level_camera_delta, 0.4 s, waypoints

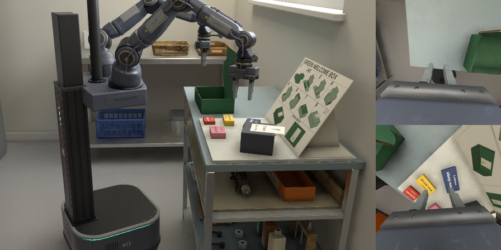R 227 422 1538, 0 100 -6, 87 -3 -50, 53. L 89 391 2069, 0 100 0, 10 0 -99, 26. Base. Camera 554, 1 34 94, 100 -2 0

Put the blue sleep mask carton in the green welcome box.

R540511465506479500526 L500500501500499500500 B500501500
